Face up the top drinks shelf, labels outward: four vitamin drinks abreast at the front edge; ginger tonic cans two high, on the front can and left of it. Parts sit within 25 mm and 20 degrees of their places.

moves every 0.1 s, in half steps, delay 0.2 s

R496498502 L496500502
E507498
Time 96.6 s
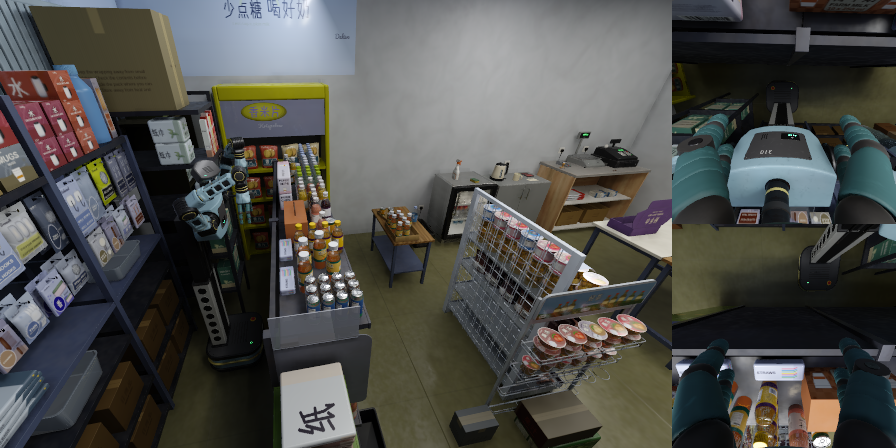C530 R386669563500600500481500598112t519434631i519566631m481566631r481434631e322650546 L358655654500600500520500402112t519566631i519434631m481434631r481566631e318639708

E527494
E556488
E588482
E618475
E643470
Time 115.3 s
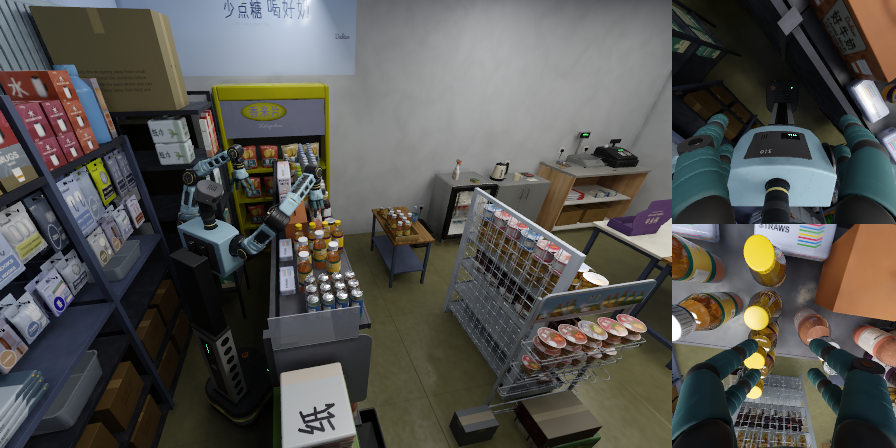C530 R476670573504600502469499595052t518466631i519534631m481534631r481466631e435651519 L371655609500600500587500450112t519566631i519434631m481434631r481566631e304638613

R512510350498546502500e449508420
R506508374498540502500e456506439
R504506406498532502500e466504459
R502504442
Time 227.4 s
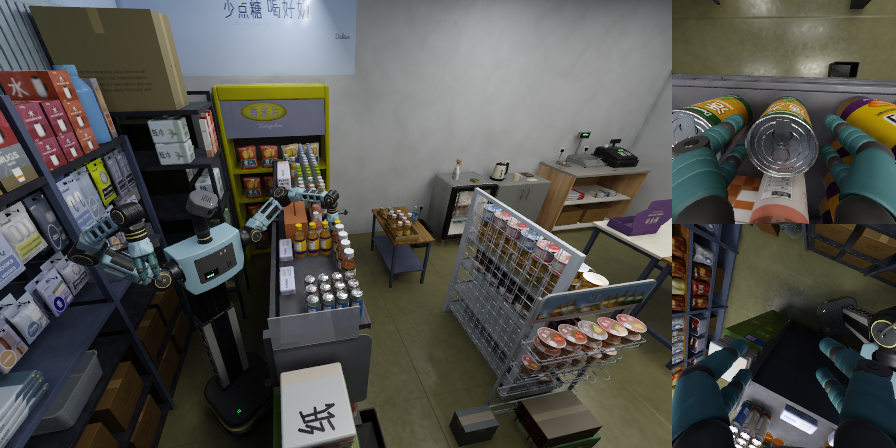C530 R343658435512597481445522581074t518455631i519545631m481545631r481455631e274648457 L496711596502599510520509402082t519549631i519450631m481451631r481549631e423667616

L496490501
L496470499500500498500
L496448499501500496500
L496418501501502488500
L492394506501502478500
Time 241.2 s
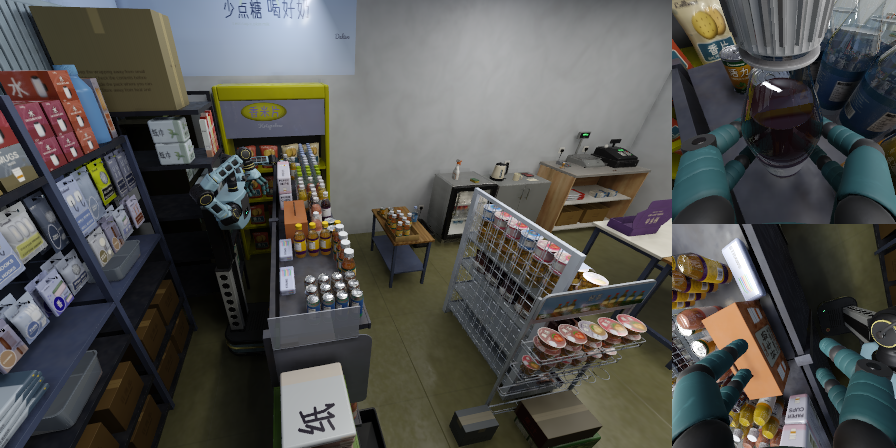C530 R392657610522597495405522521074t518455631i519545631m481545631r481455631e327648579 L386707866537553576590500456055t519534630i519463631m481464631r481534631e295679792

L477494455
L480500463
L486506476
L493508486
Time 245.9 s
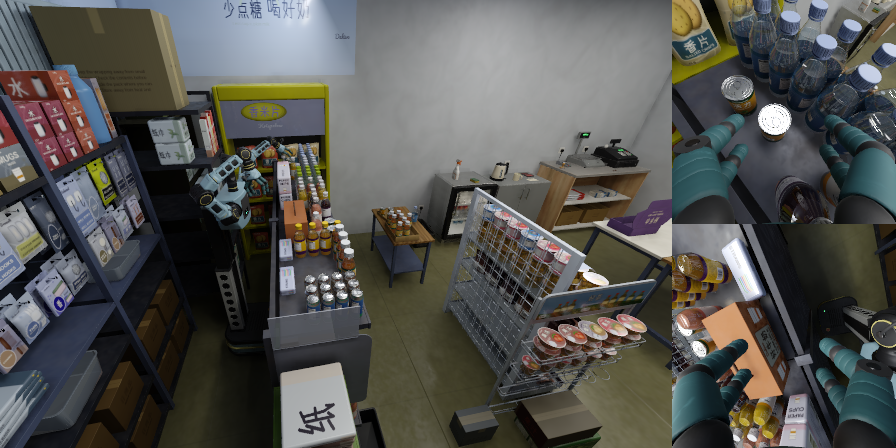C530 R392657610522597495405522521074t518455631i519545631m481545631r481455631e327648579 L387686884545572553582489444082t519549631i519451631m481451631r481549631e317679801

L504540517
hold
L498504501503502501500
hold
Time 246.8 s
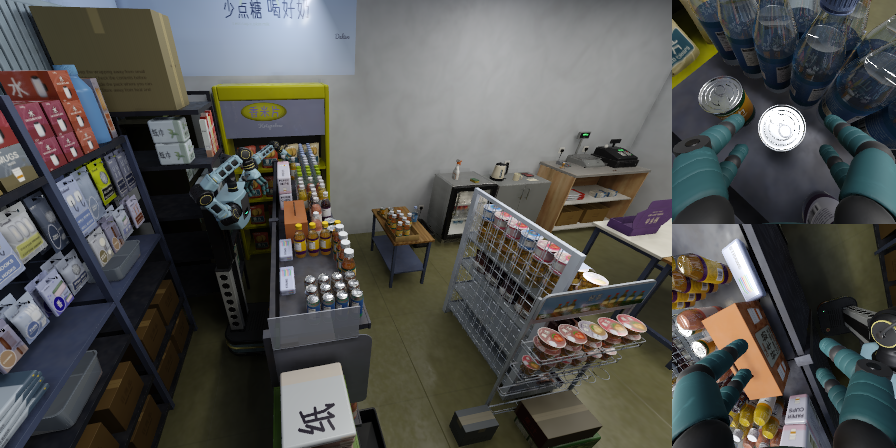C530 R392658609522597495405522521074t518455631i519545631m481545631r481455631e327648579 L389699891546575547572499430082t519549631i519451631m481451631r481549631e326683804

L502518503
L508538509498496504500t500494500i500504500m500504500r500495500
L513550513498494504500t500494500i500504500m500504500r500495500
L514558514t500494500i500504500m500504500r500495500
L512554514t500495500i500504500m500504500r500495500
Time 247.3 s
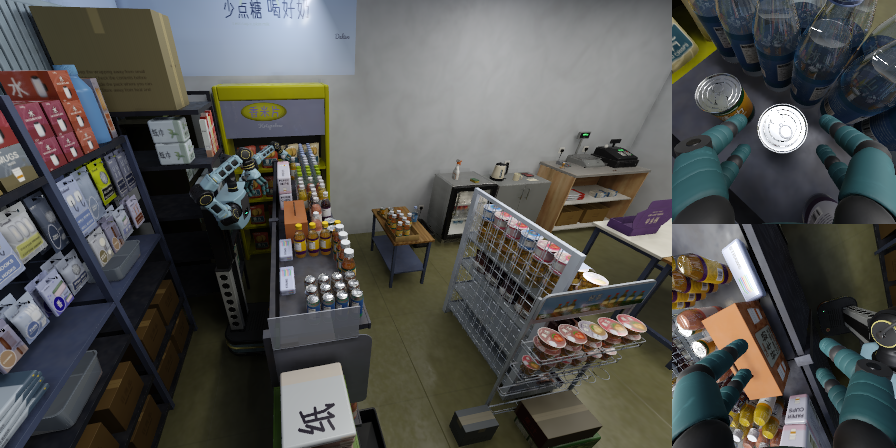C530 R392657609522597495405522521074t518455631i519545631m481545631r481455631e327648579 L390701892545576547572499431073t519544631i519454631m481454631r481545631e327683804

L507540507t500495500i500504500m500505500r500495500
L502522503t500495500i500504500m500505500r500495500
Lt500495500i500504500m500505500r500495500
L498500497t499500500i500505500m500505500r500495500
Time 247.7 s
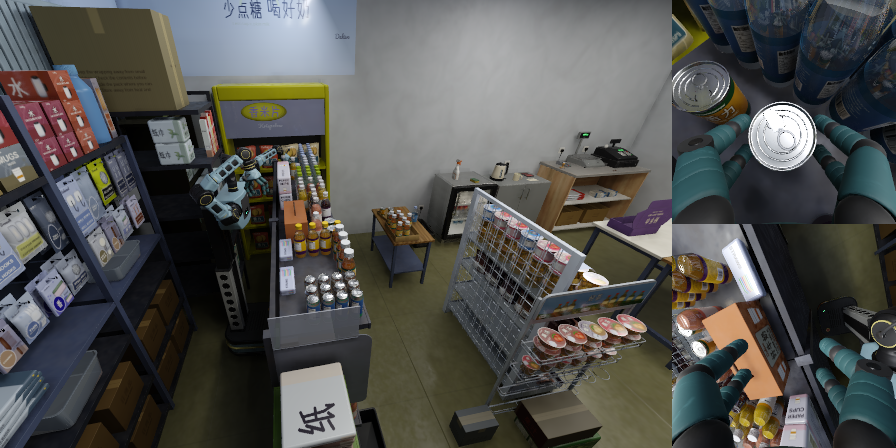C530 R392658610522597495405522521074t518455631i519545631m481545631r481455631e327648579 L392711894543577547574500433061t519536631i519459631m481460631r481539631e330686805

Lt500501500i500505500m500500499r500495500
Lt500499500i500500499r500499500
Lt500488498i500515498m500516498r500485497
Lt500478495i500532492m500532493r500469491
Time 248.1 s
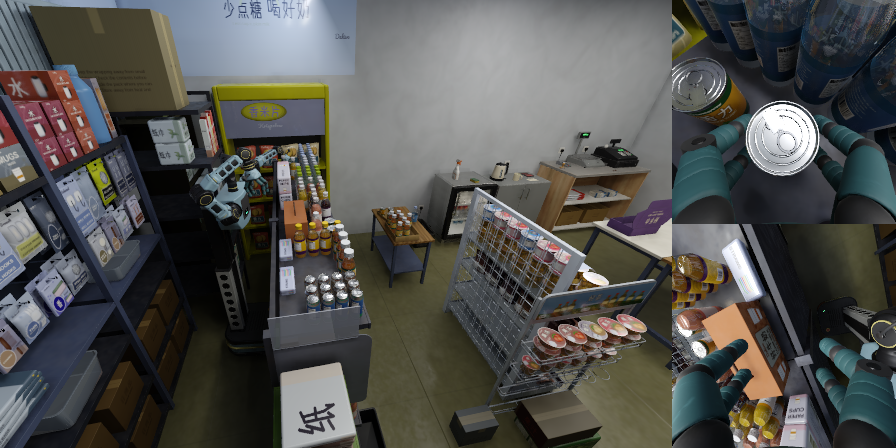C530 R392658609522597495405522521074t518455631i519545631m481545631r481455631e327648579 L393712894543577547574500433058t519535631i519462631m481461631r481535631e330686805

L498498497t500472491i500543485m500542486r500459484
hold
L496492498
L496488498m500541485
L496480498
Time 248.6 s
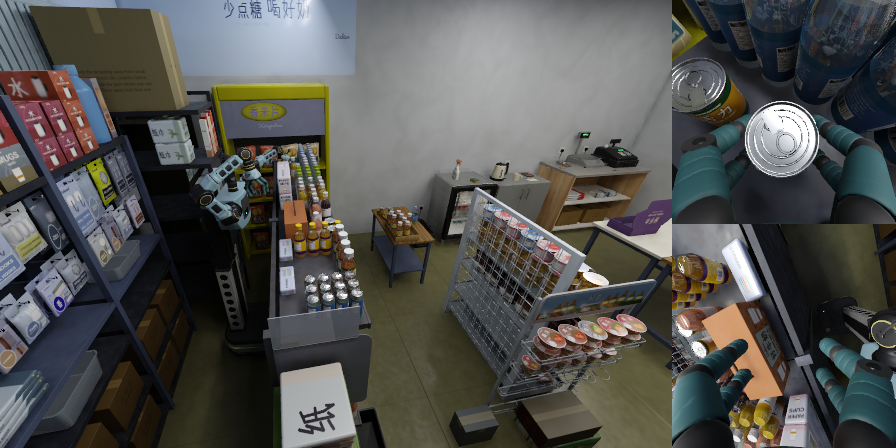C530 R392658609522597495405522521074t518455631i519545631m481545631r481455631e327648579 L393712894543577547574500433052t519532630i519464631m481464631r481532631e330686805

L498476497
hold
L498484494
hold
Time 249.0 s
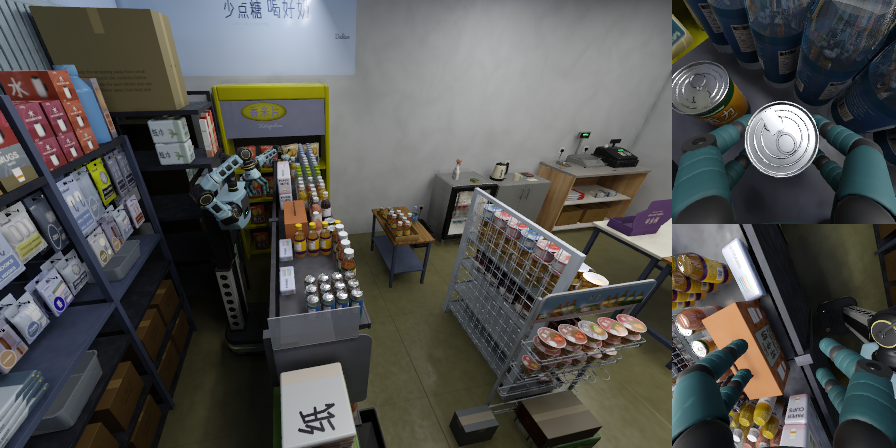C530 R392657610522597495405522521074t518455631i519545631m481545631r481455631e327648579 L393710895543577547574500432052t519532630i519464631m481464631r481532631e332684804

hold
hold
L495496496
hold
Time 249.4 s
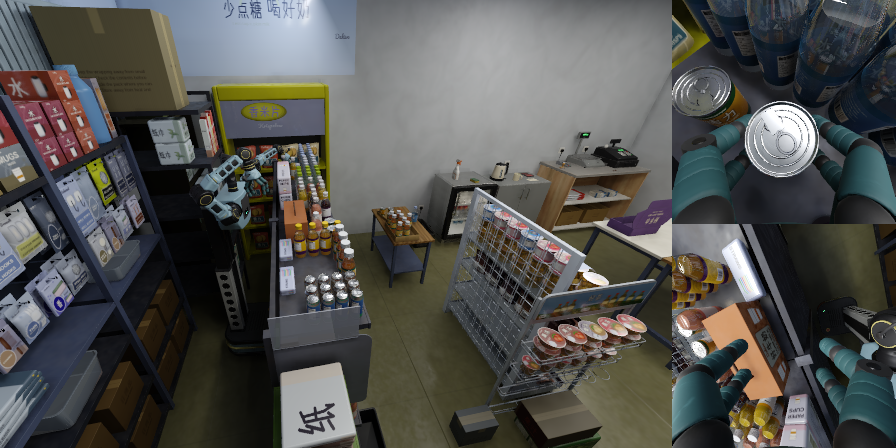C530 R392658609522597495405522521074t518455631i519545631m481545631r481455631e327648579 L393709895543577547574500433052t519532630i519464631m481464631r481532631e332684804

hold
hold
hold
hold
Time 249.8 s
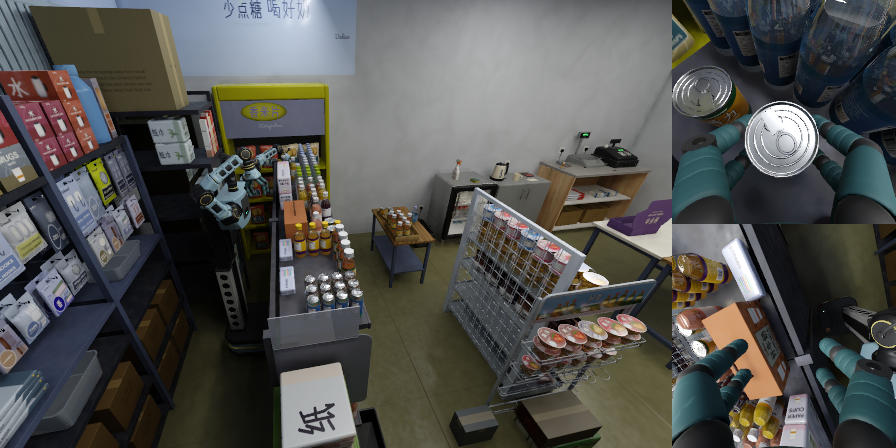C530 R392657610522597495405522521074t518455631i519545631m481545631r481455631e327648579 L393709895543577547574500433052t519532630i519464631m481464631r481532631e332684804

hold
L497496495
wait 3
L483486492506510506500
L466474492512522514500
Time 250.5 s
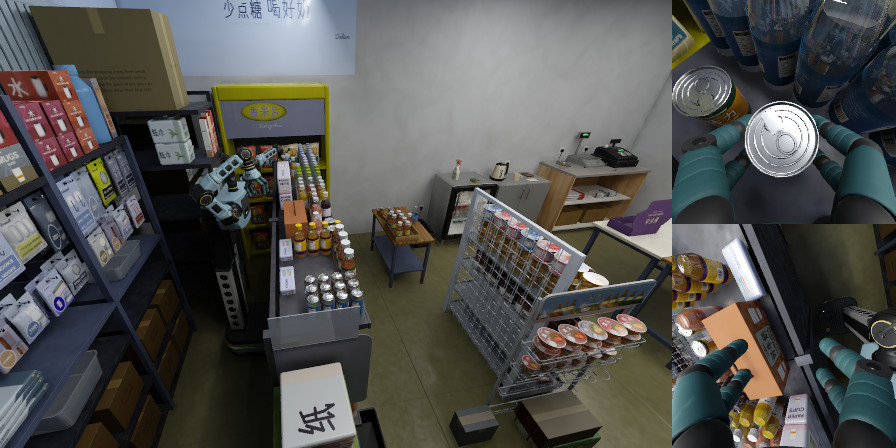C530 R392657610522597495405522521074t518455631i519545631m481545631r481455631e327648579 L393709895543577547574500433052t519532630i519464631m481464631r481532631e332684804

L438452486521542524500
L417436481529560533500
L409424462529568536500
L411420442525570534500
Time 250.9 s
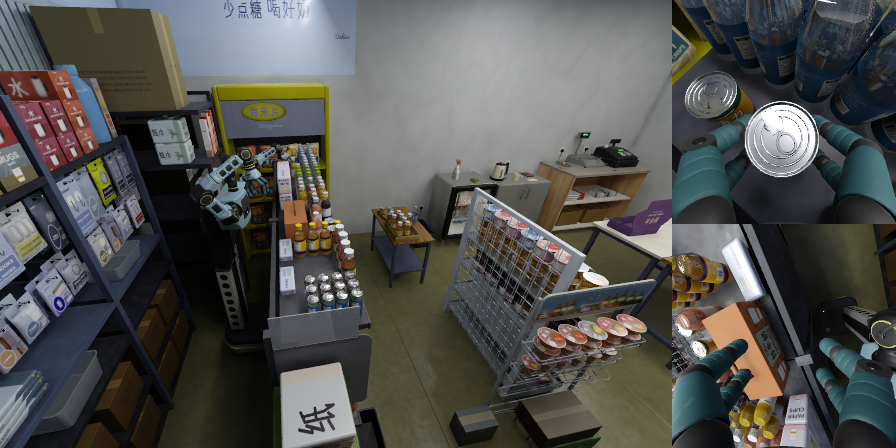C530 R392658610522598495405522521074t518455631i519545631m481545631r481455631e327648579 L389706894543577547567508426052t519532630i519464631m481464631r481532631e329684804

L421422418517566529500
L431424401510562525500
L438426393507560522500
L441426388503558519500
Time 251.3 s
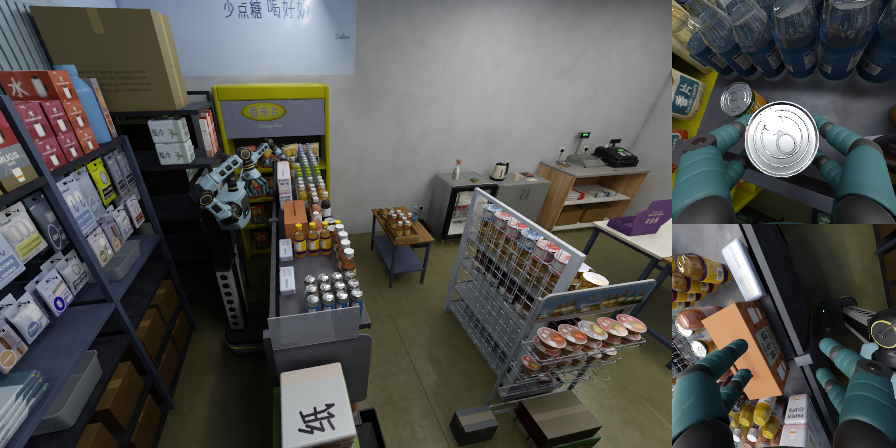C530 R392657610522597495405522521074t518455631i519545631m481545631r481455631e327648579 L376694887545579542532529410052t519532630i519464631m481464631r481532631e318683803

L443428386504558517500e453486481
L448430386500556514500
L462434386494552509500
L476440389486544504500
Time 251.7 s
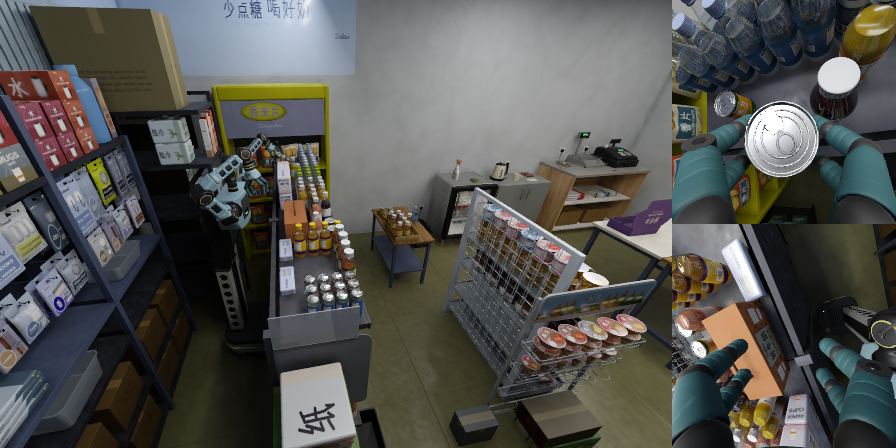C530 R392657609522597495405522521074t518455631i519545631m481545631r481455631e327648579 L366682871548583530499535406052t519532630i519464631m481464631r481532631e308680799

L495448388478536500500e491470482
L505452388474528498500e491470482
L511454387471526496500e487466477
L514456387469524494500e489470481
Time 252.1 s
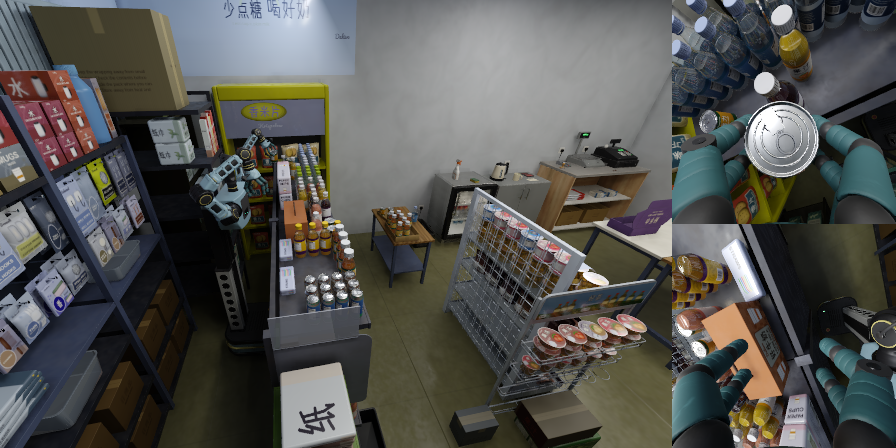C530 R392657610522597495405522521074t518455631i519545631m481545631r481455631e327648579 L362672851551585511472528408052t519532630i519464631m481464631r481532631e304676796

L512456388469524494500t499475493i501541485m501541485e488470479
L512458388469522494500e491478482
L513458390468522492500e492486488
L514460395470522491500e492488488
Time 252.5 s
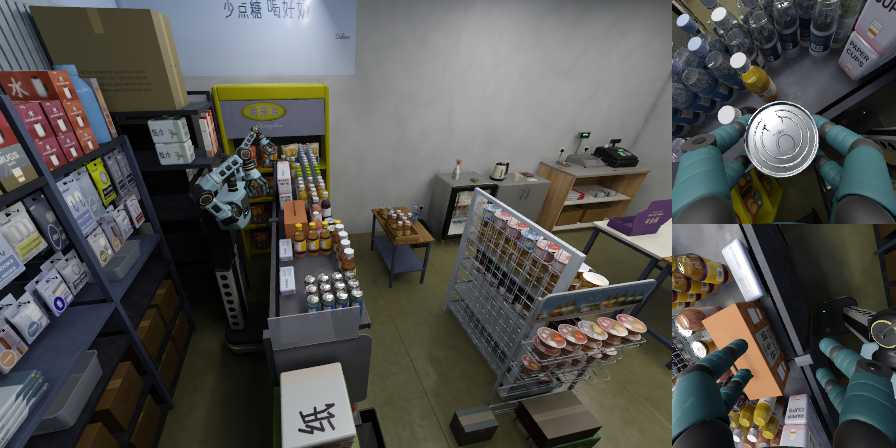C530 R392658609522597495405522521074t518455631i519545631m481545631r481455631e327648579 L364667836553584493462516409052t519532630i519464631m481464631r481532631e303672793

L510466411474518493500e491486487
L508474432479514495500e492490488
L503482457
hold
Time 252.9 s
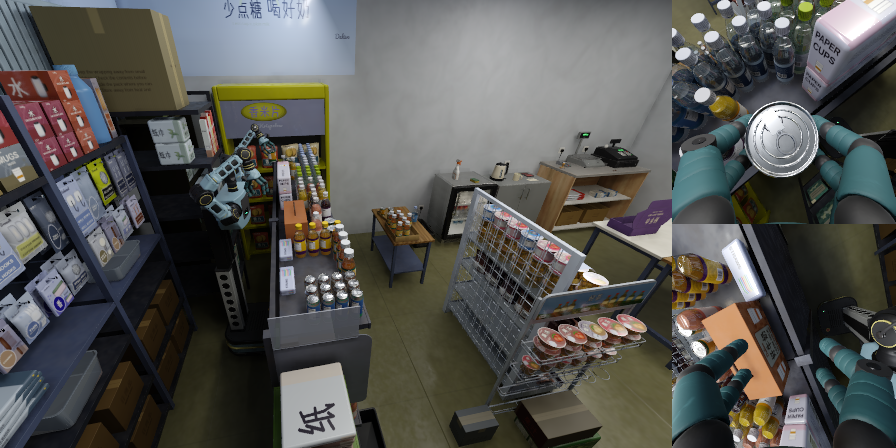C530 R392657610522597495405522521074t518455631i519545631m481545631r481455631e327648579 L366661819555580474452504412052t519532630i519464631m481464631r481532631e301670791

L501494490
hold
hold
hold
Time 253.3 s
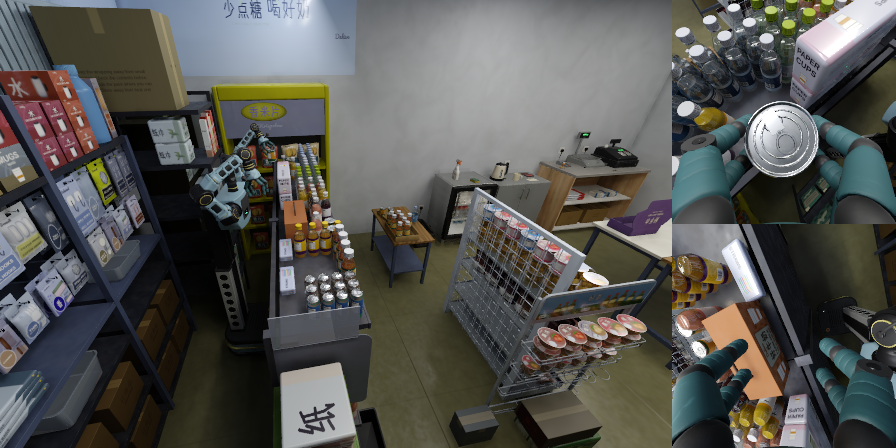C530 R392657609522597495405522521074t518455631i519545631m481545631r481455631e327648579 L366659814555577468449500414052t519532630i519464631m481464631r481532631e300669790

hold
L501498494
hold
hold
hold
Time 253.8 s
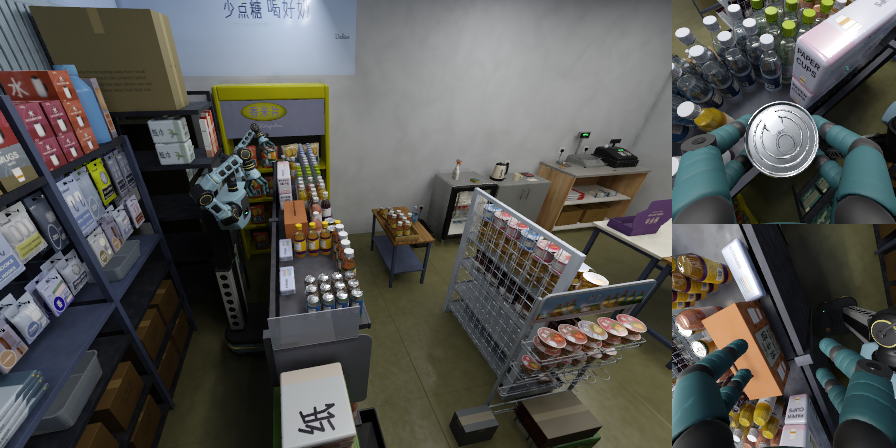C530 R392657610522597495405522521074t518455631i519545631m481545631r481455631e327648579 L366659814555577468449500414052t519532630i519464631m481464631r481532631e300669790

hold
B500496501
B501490501
L498496494 B501482502
B501475503
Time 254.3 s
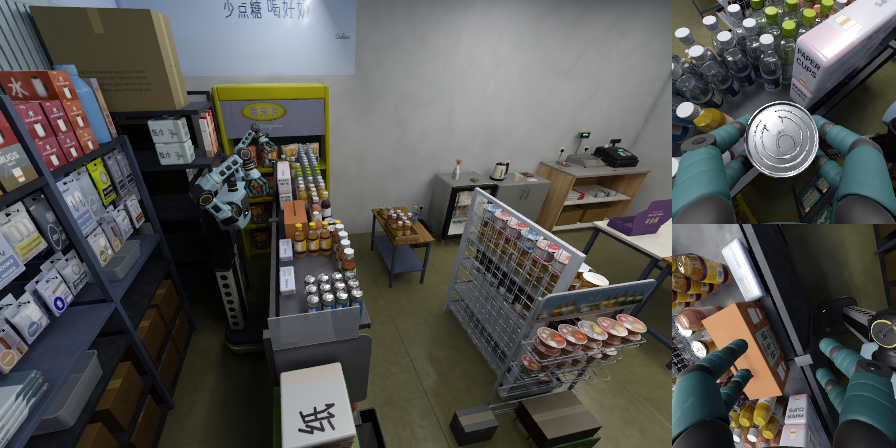C530 R392657610522597495405522521074t518455631i519545631m481545631r481455631e327648579 L367659814555577468449500414052t519532630i519464631m481464631r481532631e300669790

B502467505
B502461506
B503454506
B503449507
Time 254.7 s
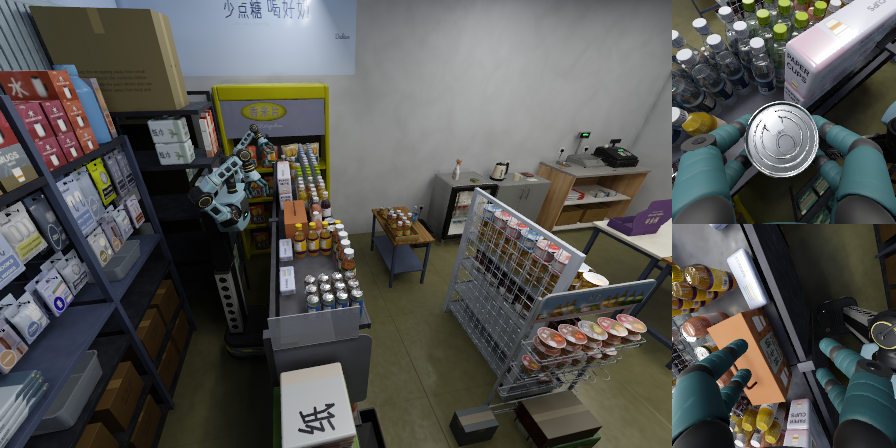C530 R394657601522597495405522520074t518455631i519545631m481545631r481455631e329649569 L367659805555577468450500413052t519532630i519464631m481464631r481532631e300669780

B504444508
B503440508
B503436508
B504433509
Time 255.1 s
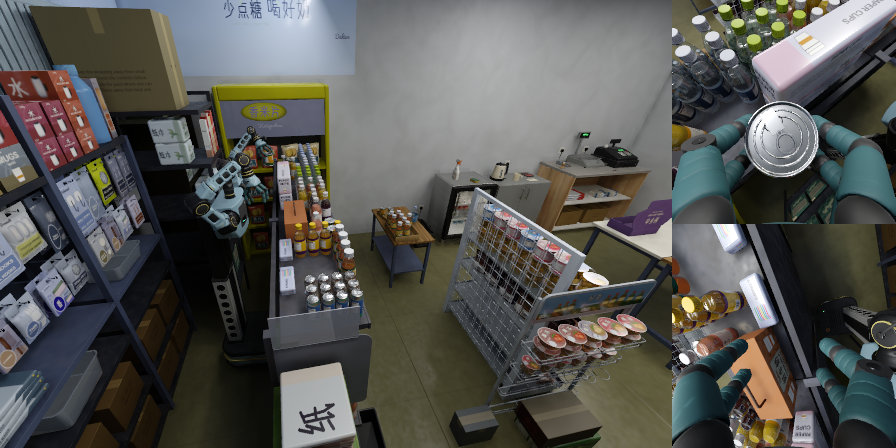C530 R398657582522597495404522518074t518455631i519545631m481545631r481455631e334648550 L367659786556577469452500412052t519532630i519464631m481464631r481532631e301669760

B505431510
B505429510
B504429510
B504429510
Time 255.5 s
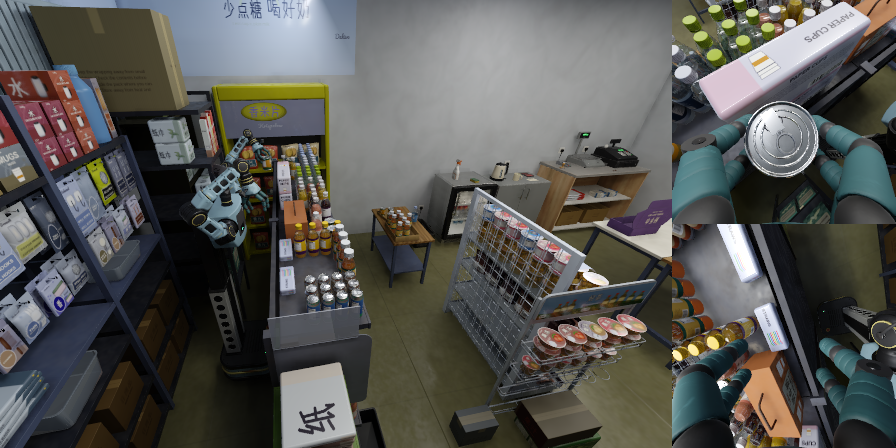C530 R404657557522597496404522516074t518455631i519545631m481545631r481455631e341648523 L368659760556577471454500411052t519532630i519464631m481464631r481532631e303669733

B504431509
B504433509
B504436509
B504439508
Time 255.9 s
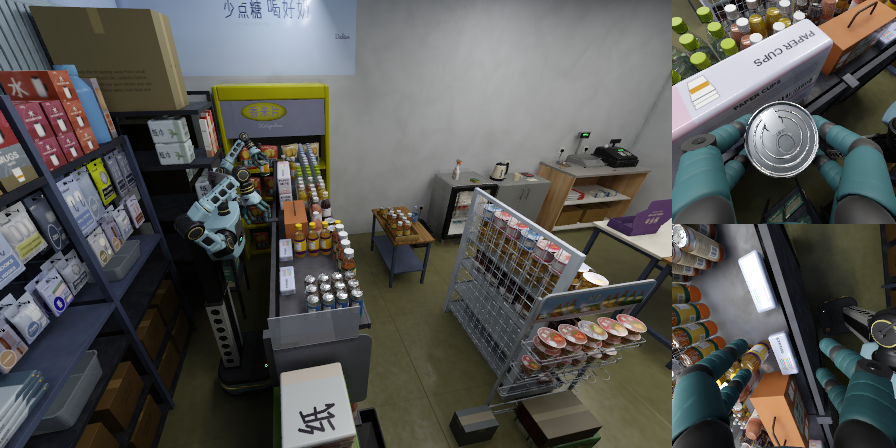C530 R412658528522597497403522513074t518455631i519545631m481545631r481455631e351648489 L370659729557577473457500410052t519532630i519464631m481464631r481532631e306669697

B503443507
B503449507
B503454507
B502461506
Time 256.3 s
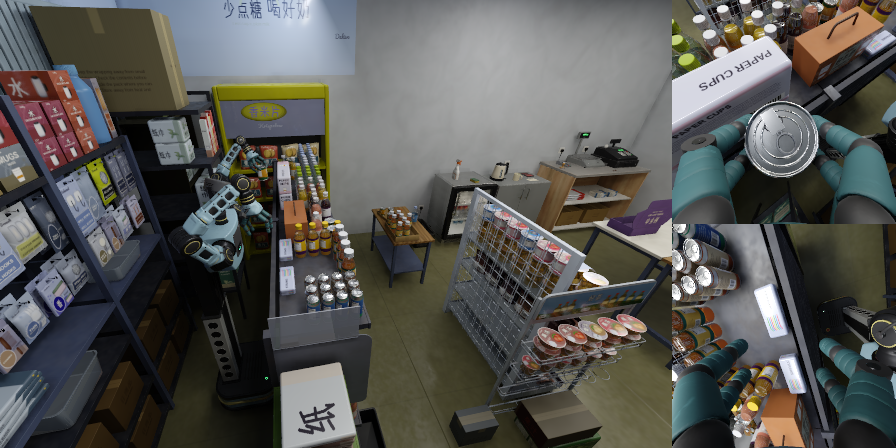C530 R419658508522597497403522511074t518455631i519545631m481545631r481455631e357648471 L372659708558577474459500409052t519532630i519464631m481464631r481532631e309669679

B501467504
B501475503
B501482502
B501489502
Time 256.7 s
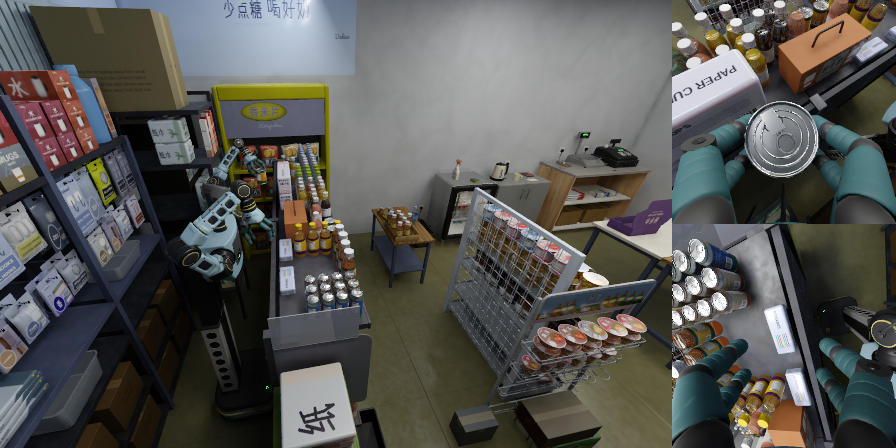C530 R424658492522598498403522510074t518455631i519545631m481545631r481455631e363648455 L374658692558577475460500408052t519532630i519464631m481464631r481532631e311669662

hold
hold
hold
hold
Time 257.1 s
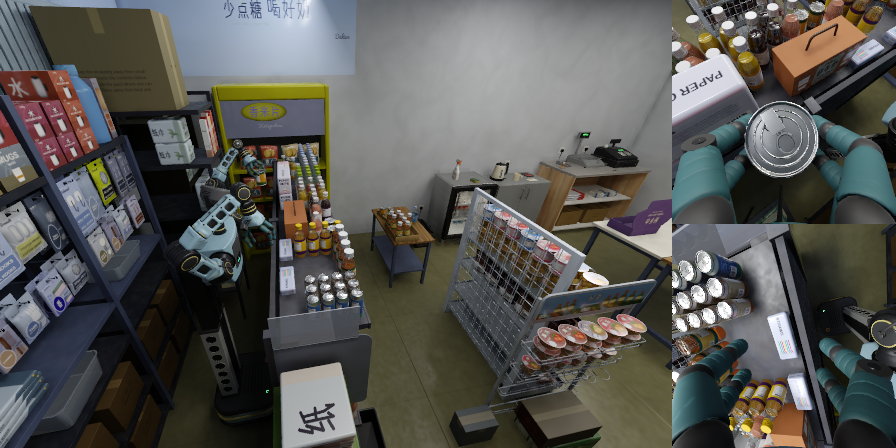C530 R425658488522597498403522509074t518455631i519545631m481545631r481455631e365648450 L374658687558577475461500408052t519532630i519464631m481464631r481532631e311669656

hold
hold
hold
hold
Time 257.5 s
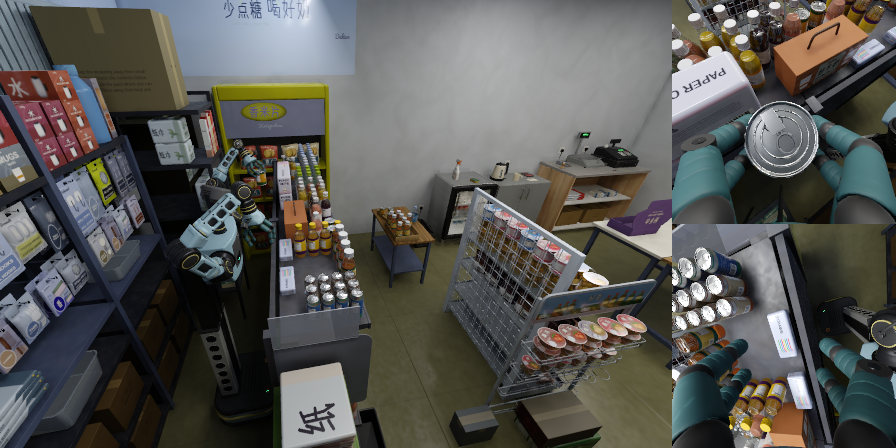C530 R425657489522597497403522509074t518455631i519545631m481545631r481455631e365648451 L374659689558577475461500408052t519532630i519464631m481464631r481532631e311669657

hold
hold
L513496489
L532492475
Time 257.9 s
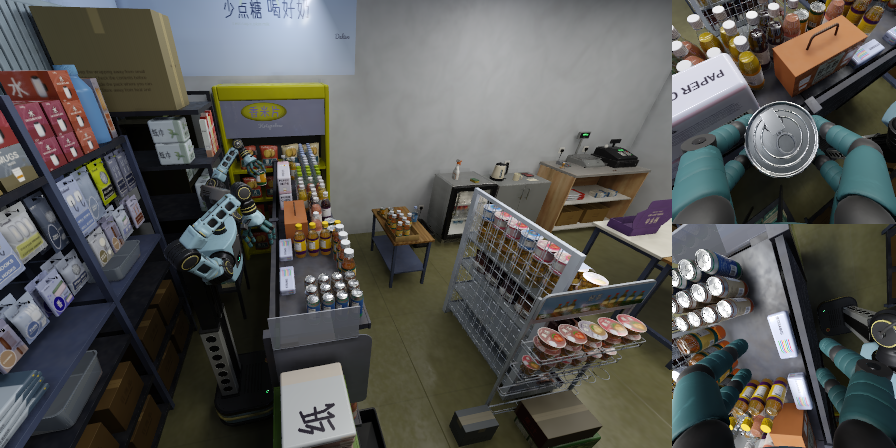C530 R425658488522597498403522509074t518455631i519545631m481545631r481455631e364648451 L374659688558577475461500408052t519532630i519464631m481464631r481532631e311669657

L564486454499498498500
L589480437499496498500
L608478426
L616476420498496496500
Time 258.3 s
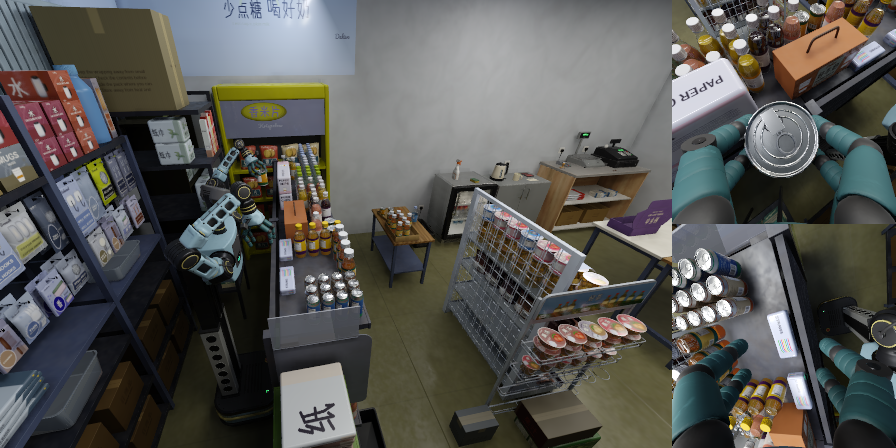C530 R425657489522597498403522509074t518455631i519545631m481545631r481455631e365648450 L380658685559577475461500408052t519532630i519464631m481464631r481532631e313668656

L620478418498496496500e534458487
L620478418e541452484
L618478419498496496500
L618478419497496495500e557460494
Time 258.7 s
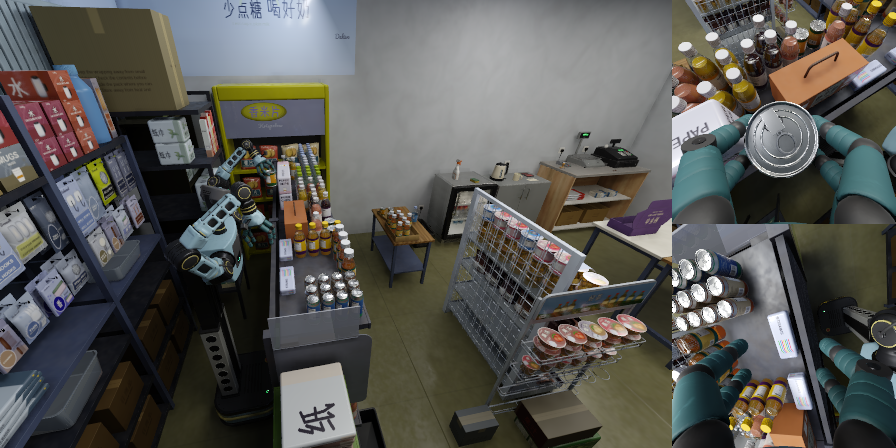C530 R425658489522597498403522509074t518455631i519545631m481545631r481455631e364648451 L396655675559577476463500407052t519532630i519464631m481464631r481532631e316663655

L619484416e561466496
L619490416e567474504
L618500414e572478504
L615508413501502497500e574482505
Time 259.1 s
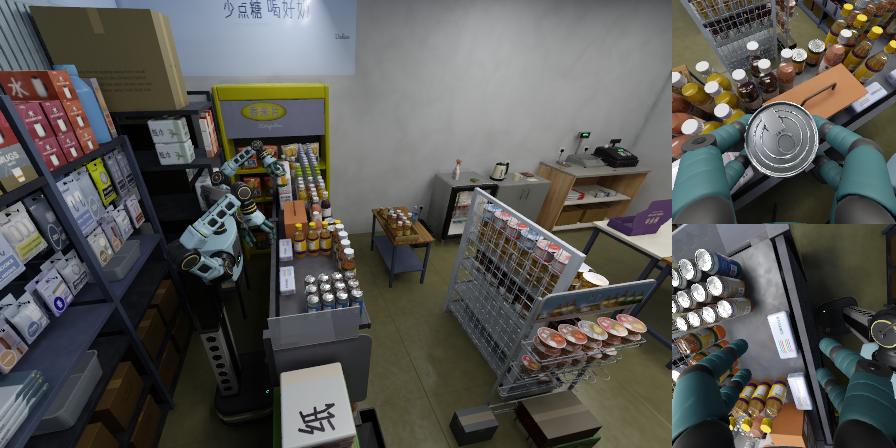C530 R425658489522597498403522509074t518455631i519545631m481545631r481455631e364648451 L415652662561576477465499406052t519532630i519464631m481464631r481532631e325656653

L613514412e579484501
L613516412e584484498
L612516411501502497500e592490496
L612516411501504497500e600494495
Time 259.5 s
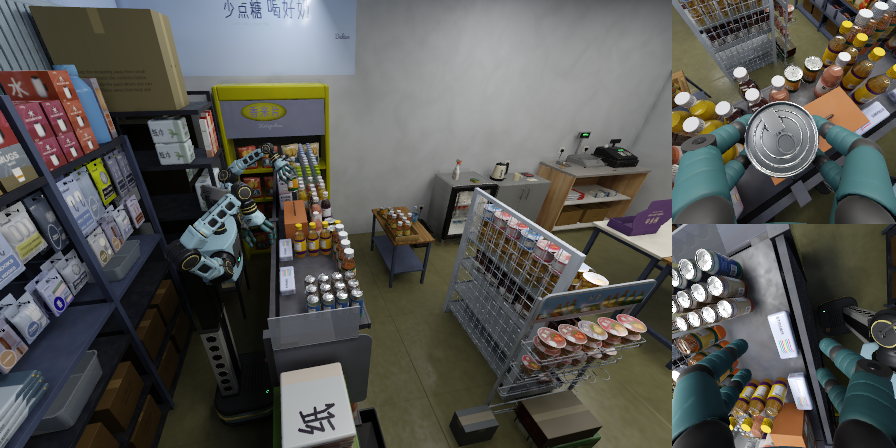C530 R425658489522597498403522509074t518455631i519545631m481545631r481455631e364648451 L435653649561576477465500406052t519532630i519464631m481464631r481532631e337652653

L612516411501504497500e607500491
L613516412501504497500e613504484
L610518416e613512479
L605522423501502497500e610518479
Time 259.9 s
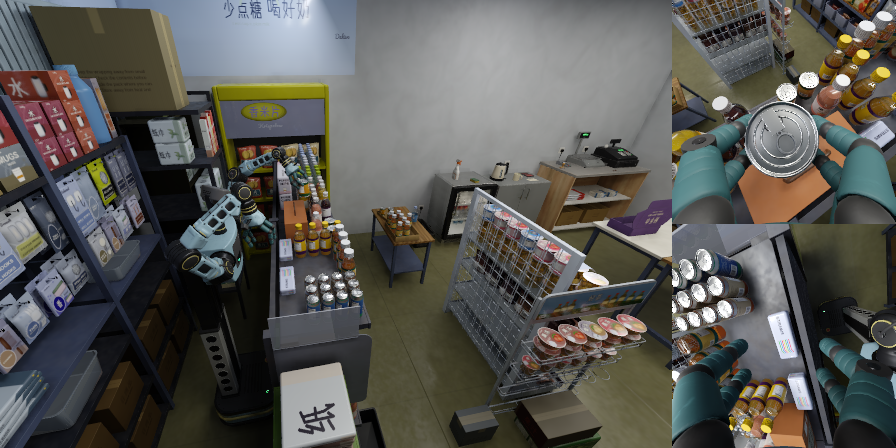C530 R425658488522597498403522509074t518455631i519545631m481545631r481455631e364648451 L453656635560576477463501407052t519532630i519464631m481464631r481532631e352650652

L589534442499502498500e593526485
L573546459e575530494
L558556478499502498500e557534503
L548562489499502498500
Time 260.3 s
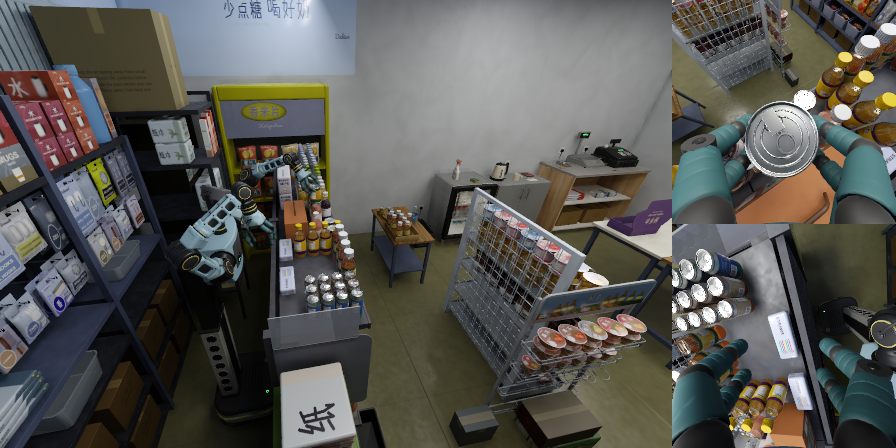C530 R426658488522597498403522509074t518455631i519545631m481545631r481455631e364648450 L471660623560577477462502407052t519532630i519464631m481464631r481532631e370652649

L545566496500504500500
L543568496498504501500
L545568496
L542566495
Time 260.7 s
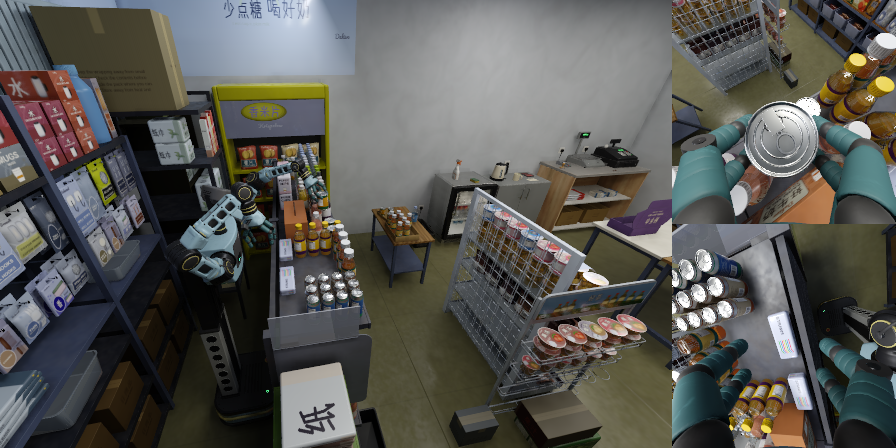C530 R425658488522597498403522509074t518455631i519545631m481545631r481455631e364648450 L480670620560577476461501408052t519532630i519464631m481464631r481532631e378657649

L538562495500502500500e534528501
L530556496e530530503
L517544498e523526506
L506532499500500500500
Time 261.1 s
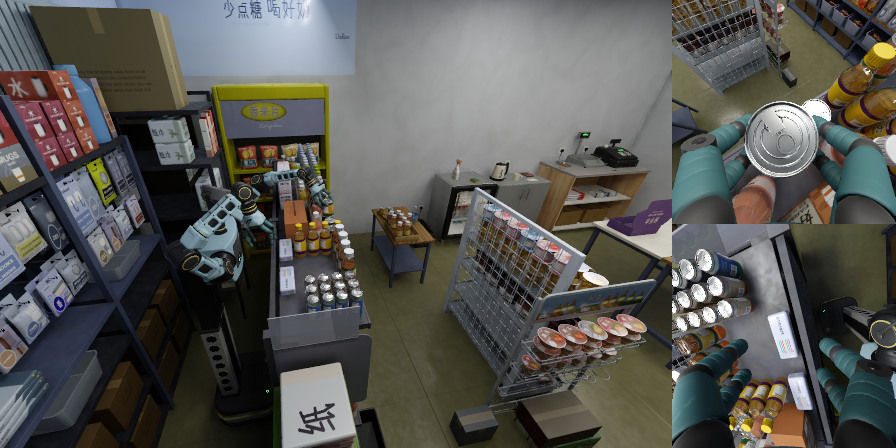C530 R426658488522597498403522509074t518455631i519545631m481545631r481455631e364648450 L488681619559577475460500408052t519532630i519464631m481464631r481532631e383661649

L499518498
L496510500
Lt500475494m500541484
hold
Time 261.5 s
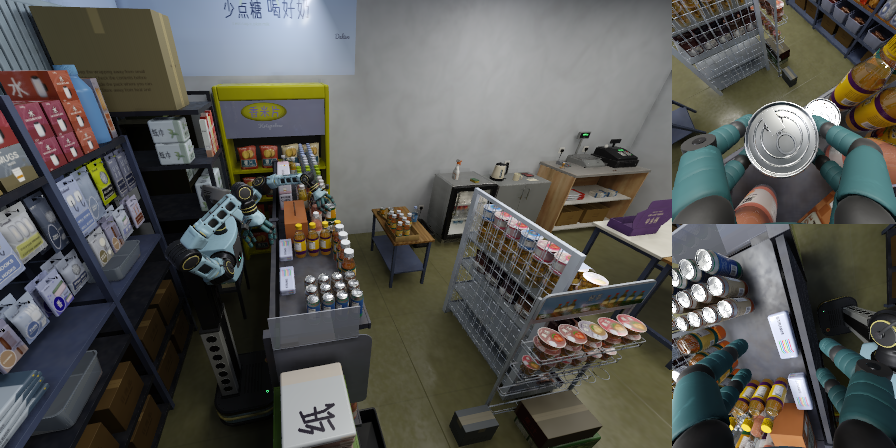C530 R425658488522597498403522509074t518455631i519545631m481545631r481455631e364648450 L491688619558577474459500409052t519532630i519464631m481464631r481532631e386664650

hold
hold
hold
L494496501
L492496502
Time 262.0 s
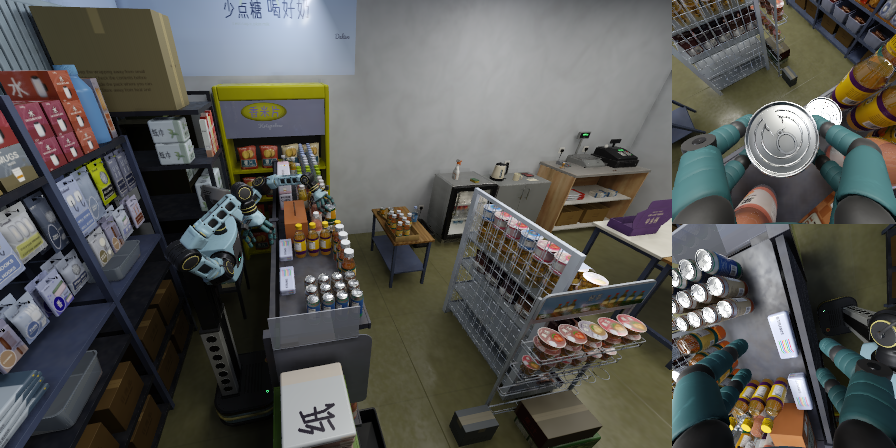C530 R425658488522597498403522509074t518455631i519545631m481545631r481455631e364648450 L491689619558577474459500409052t519532631i519464631m481464631r481532631e386664650

hold
hold
hold
L496498500t500477494i500537488m500538487r500464487
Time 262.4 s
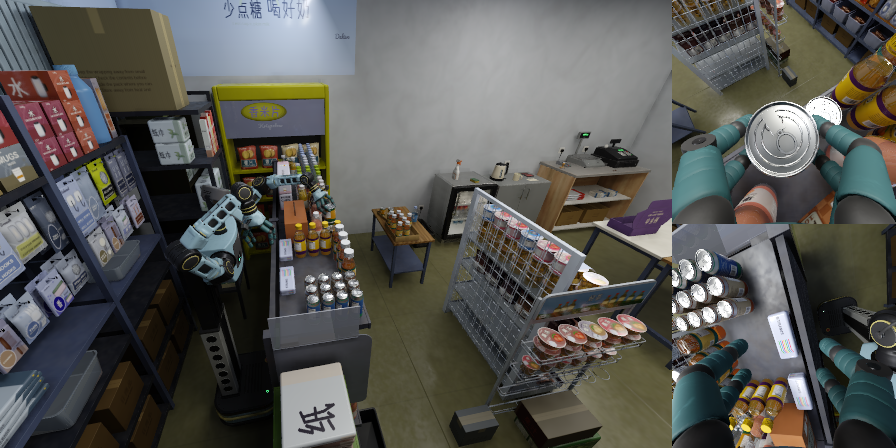C530 R425658488522597498403522509074t518455631i519545631m481545631r481455631e364648450 L490688619558577474459500409052t519532631i519464631m481464631r481532631e385664650

Lt500490498i500518497m500518496r500483496
Lt500501500i500499500m500499500r500501500
Lt500503500i500497500m500497500r500502500
Lt500504500i500496500m500496500r500504500
Lt500513500i500488500m500488500r500513500
Lt500516500i500485500m500487500r500515500
L497500499t500511500i500492500m500492500r500511500
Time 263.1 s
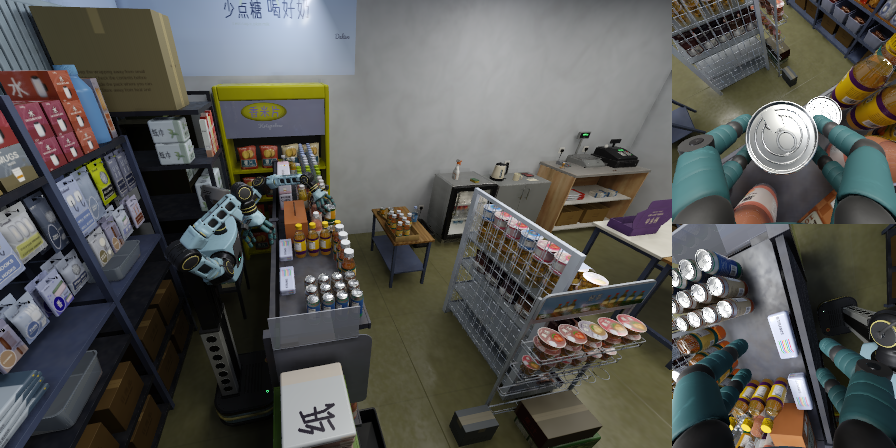C530 R425658488522597498403522509074t518455631i519545631m481545631r481455631e364648450 L490688619558577474459500409061t519537631i519460631m481460631r481536631e385664650

Lt499504500i500498500m500498500
hold
Lt500499500
Li500501500
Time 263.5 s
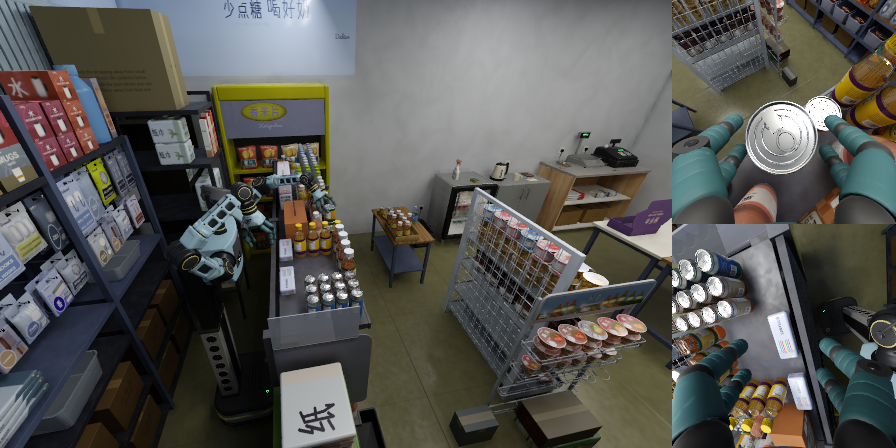C530 R425658488522597498403522509074t518455631i519545631m481545631r481455631e364648450 L490688619558577474459500409084t519550631i519450631m481450631r481549631e385664650

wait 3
L496496502
L495492503
L489476505
L480454510
L468438530498496501500
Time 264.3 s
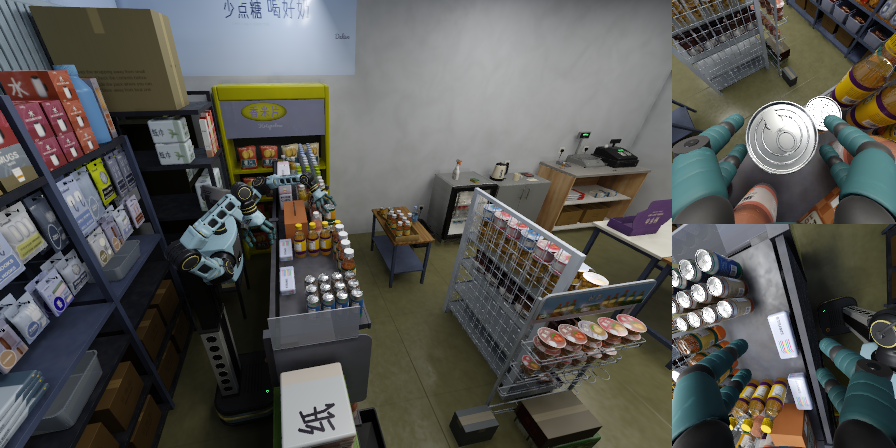C530 R425658488522597498403522509074t518455631i519545631m481545631r481455631e364648450 L490688619558577474459500409082t519549631i519451631m481451631r481549631e385664650

L455430554496494502500
L445434586494488501500
L436444614496482500500
L433458634497478499500
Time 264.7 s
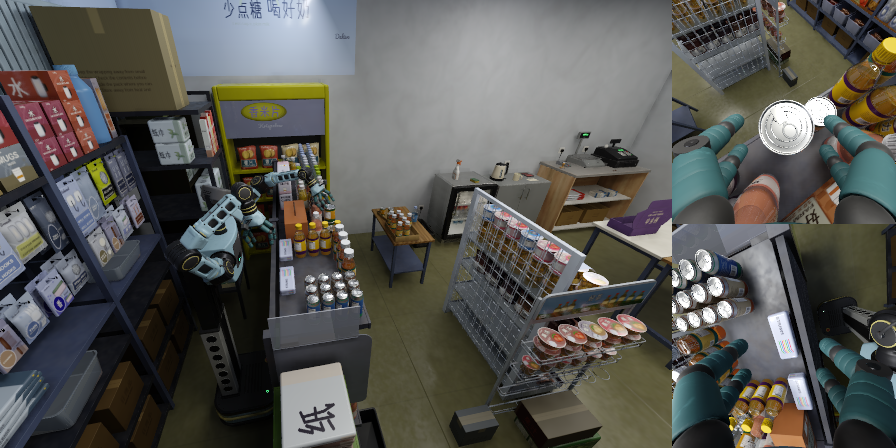C530 R425658488522597498403522509074t518455631i519545631m481545631r481455631e364648450 L485679624558577475461499408082t519549631i519451631m481451631r481549631e381662652

L431466644500476496500
L430472647502474495500e436518546
L430474647504474494500e438522542
L430474647504472494500e445524537
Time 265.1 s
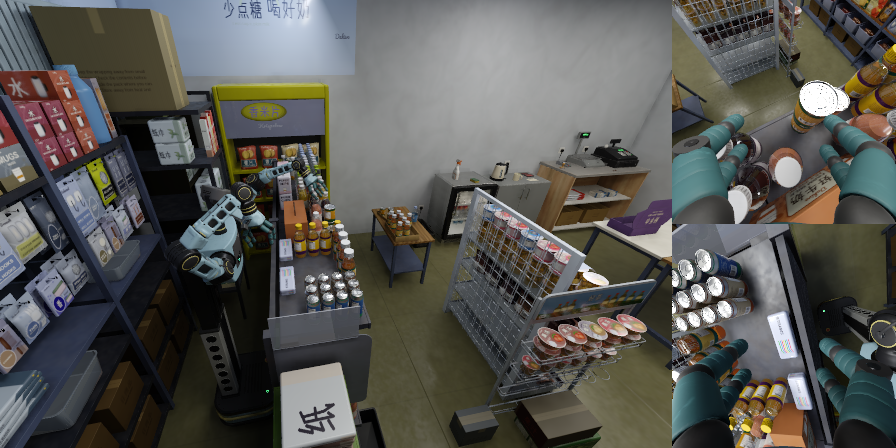C530 R425658488522597498403522509074t518455631i519545631m481545631r481455631e364648450 L475671645562576480472498404082t519549631i519451631m481451631r481549631e370663659

L432474646503472492500
L432474646502472490500
L432474646504474489500
L432474646504474489500
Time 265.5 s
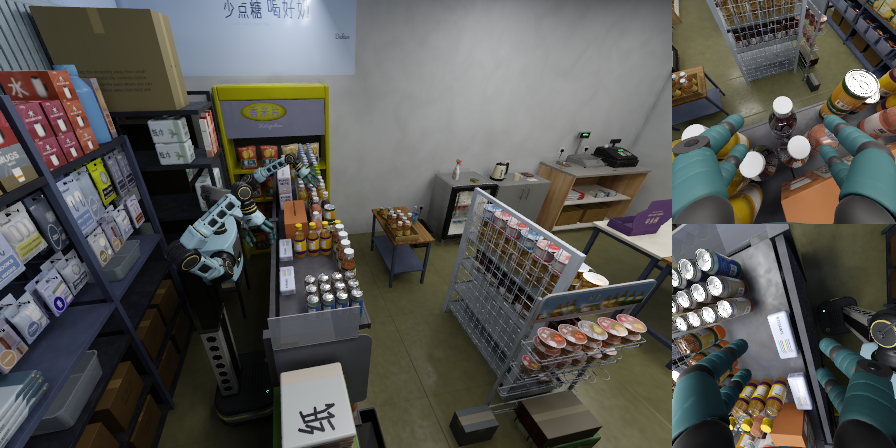C530 R425658489522597498403522509074t518455631i519545631m481545631r481455631e364648450 L466668666567573489484500401082t519549631i519451631m481451631r481549631e363666664

L432474646504474489500
L431474644501474488500
L435474642501474488500
L443478623501478488500
